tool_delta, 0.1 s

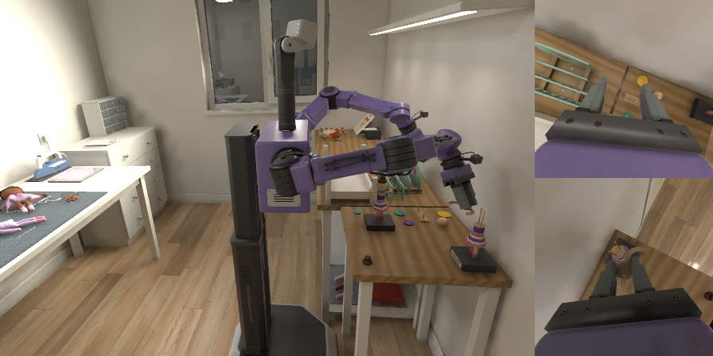R 623 490 927, 25 86 -44, -87 0 -50, 30. L 650 436 1326, 57 82 4, 7 0 -100, 59. Base. Camera 1482, -2 37 93, 100 5 0

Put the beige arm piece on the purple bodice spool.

R515490492487501521470 B500500500
